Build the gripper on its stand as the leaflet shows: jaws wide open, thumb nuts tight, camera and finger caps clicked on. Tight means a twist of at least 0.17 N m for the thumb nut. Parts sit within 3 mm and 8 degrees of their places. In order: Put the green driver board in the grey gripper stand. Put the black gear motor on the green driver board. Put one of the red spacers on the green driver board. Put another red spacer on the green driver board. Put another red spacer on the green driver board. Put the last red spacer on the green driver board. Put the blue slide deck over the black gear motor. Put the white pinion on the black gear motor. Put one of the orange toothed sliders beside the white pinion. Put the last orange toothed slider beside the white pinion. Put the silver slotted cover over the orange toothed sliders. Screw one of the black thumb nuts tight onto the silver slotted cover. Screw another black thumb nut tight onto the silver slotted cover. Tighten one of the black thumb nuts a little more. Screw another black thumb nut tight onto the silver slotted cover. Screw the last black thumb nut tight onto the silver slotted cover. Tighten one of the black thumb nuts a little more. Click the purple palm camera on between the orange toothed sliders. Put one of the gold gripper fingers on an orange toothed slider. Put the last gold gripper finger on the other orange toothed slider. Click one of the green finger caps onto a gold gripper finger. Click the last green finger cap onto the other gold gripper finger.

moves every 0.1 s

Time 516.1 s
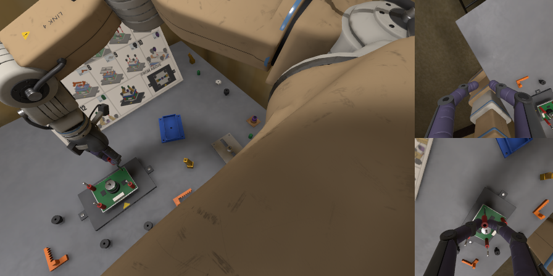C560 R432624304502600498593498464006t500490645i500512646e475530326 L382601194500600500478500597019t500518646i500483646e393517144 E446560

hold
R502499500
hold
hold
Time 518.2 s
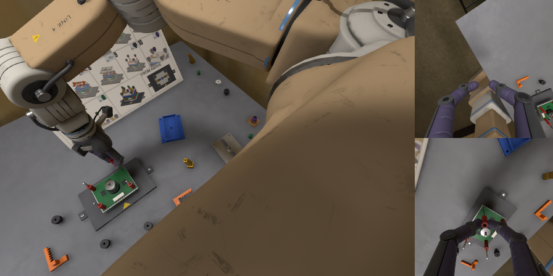C560 R432626304501600497593498465006t500490645i500512646e476532327 L382601194500600500478500597019t500518646i500483646e393517144 E446560

R501505501
R502512500
R502517500
R501518500
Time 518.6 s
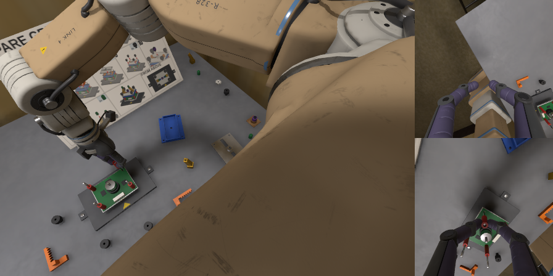C560 R432632304501600497593498465006t500490645i500512646e475535327 L382601194500600500478500597019t500518646i500483646e393517144 E446560

R501518500
R502516500
R502512500
R502508500
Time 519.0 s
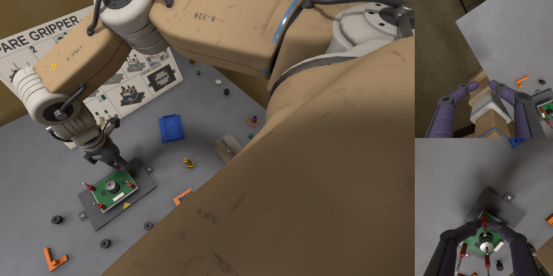C560 R432638304501600497594498465006t500490645i500512646e474540325 L382601194500600500478500597019t500518646i500483646e393517144 E446560

R501503500
R501500500
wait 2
Rt500506497i500490496
Rt500499500i500499500
Rt500498500i500502500
Rt500497500i500504500
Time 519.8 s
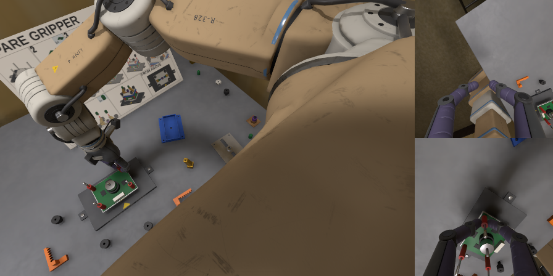C560 R432639304501600497593498465009t500488646i500514646e474540325 L382601194500600500478500597019t500518646i500483646e393517144 E446560

Ri500503500
hold
Rt500497500i500500501
hold
Rt500497500i500500501
Ri500501500
hold
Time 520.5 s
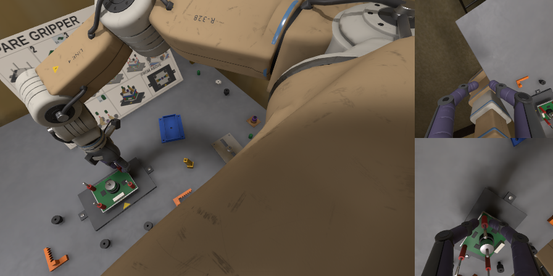C560 R432639304501600497593498465018t500483646i500517647e474541325 L382601194500600500478500597019t500518646i500483646e393517144 E446560

Rt500500501
hold
R502492500t500488501i500512500
R502480500t500476500i500524500
R503468503500502500500t500467500i500533500
R506460507501506500500t500463499i500537499
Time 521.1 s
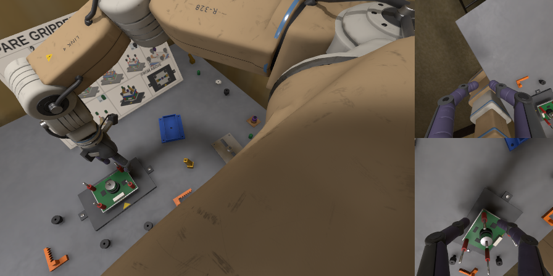C560 R432632305500600497593498464062t500459647i500538648e475536327 L382601194500600500478500597019t500518646i500483646e393517144 E446560

R514470516501512500500t500475500i500530499
R523491529500519500500t500486499
R530509538500524500500t500492499
R532516541500525500500
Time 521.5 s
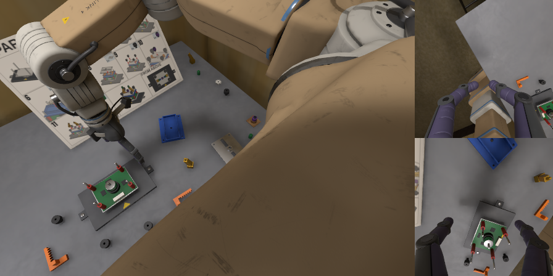C560 R440627315499600498582499442118t500433646i500567647e484533338 L382601194500600500478500597019t500518646i500483646e393517144 E446560

R532516542501526499500
R531515540501525499500t500501500e528508524
R532515541501526499500t500501500
R532515540501525500500
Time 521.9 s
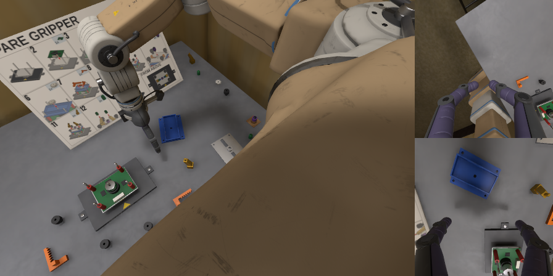C560 R452634332499600499555500417121t500431646i500568647e496537350 L382601193500600500478500597019t500518646i500483646e393517144 E446560

R530516539501524500500
R527514536501522500500
R521514527500517500500
R513514517500511500500
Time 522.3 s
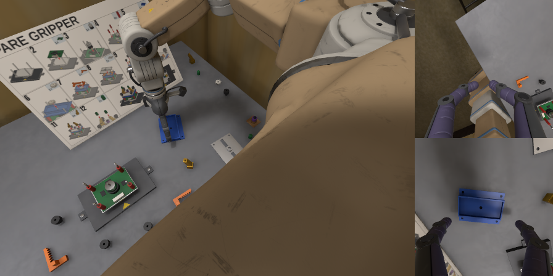C560 R463640346499600500527500404121t500431646i500568647e508541356 L382601193500600500478500597019t500518646i500483646e393517144 E446560

R507511508
R503504503501502500500
hold
hold
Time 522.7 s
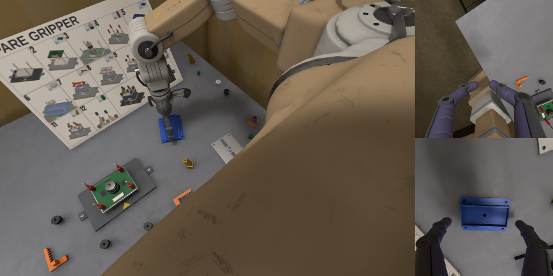C560 R465644349500600500522500402121t500431646i500568647e509543356 L382601193500600500478500597019t500518646i500483646e393517144 E446560

hold
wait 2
R500499499
R500499498
hold
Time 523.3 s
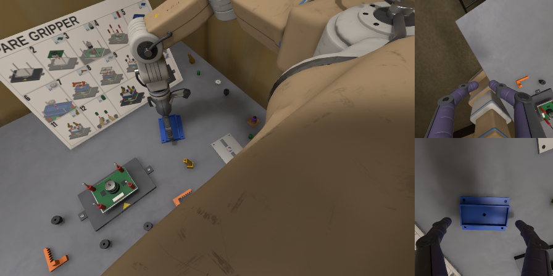C560 R464644348500600500522501402121t500431646i500568647e509544356 L382601193500600500478500597019t500518646i500483646e393517144 E446560

hold
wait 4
R502504500
R503510500
R503513500
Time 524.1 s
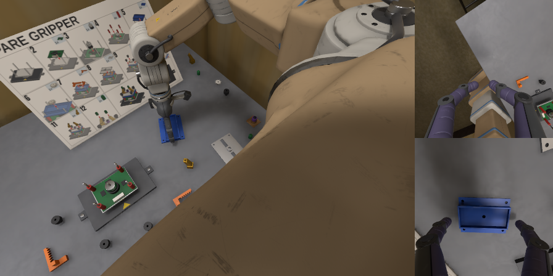C560 R465646348500600500522500402121t500431646i500568647e508545356 L382601193500600500478500597019t500518646i500483646e393517144 E446560

R503513499
R502509499
R501506500
hold
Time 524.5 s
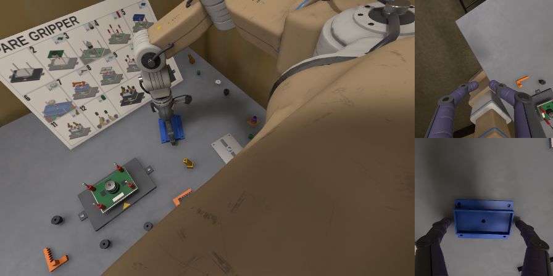C560 R465651348500600500522500402121t500431646i500568647e508548355 L382601193500600500478500597019t500518646i500483646e393517144 E446560

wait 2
Rt500505500i500495500
hold
Rt500504500i500495500
Rt500503500i500496500
Ri500496500
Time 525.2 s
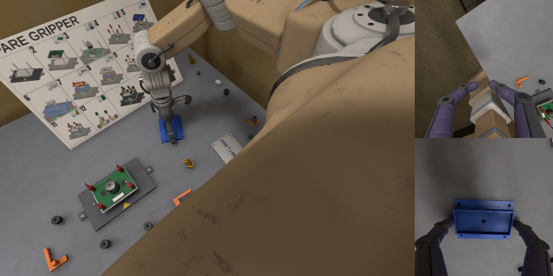C560 R465651348500600500522501402108t500437646i500561647e508548355 L382601193500600500478500597019t500518646i500483646e393517144 E446560

Rt500503500i500496500
Rt500503500i500501500
Rt500509502i500486502
Rt500519502i500468500
Rt500528501i500453496
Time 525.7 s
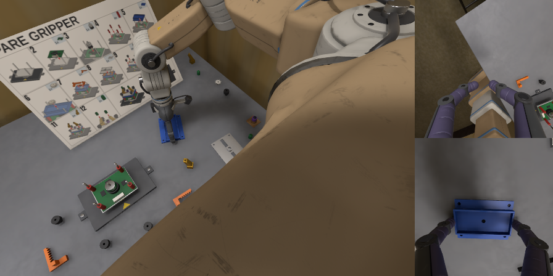C560 R465650348500600501522501402102t500439646i500558647e508548355 L382601193500600500478500597019t500518646i500483646e393517144 E446560

Rt500528500i500455496
Rt500531499i500455495
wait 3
R501485498500504500500
R498470495500509500500
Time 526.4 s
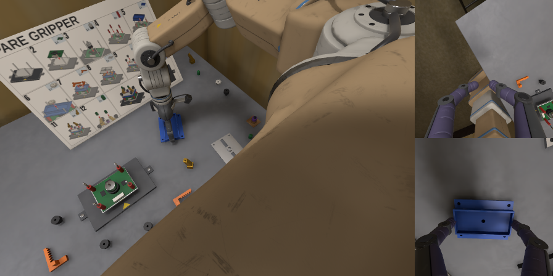C560 R465647348500600501518501402101t500440646i500558647e508547356 L382601193500600500478500597019t500518646i500483646e393517144 E446560

R491459486500516500500e493478500
R483458475500520500500
R476462466500523500500
R473467461499523499500e467484482
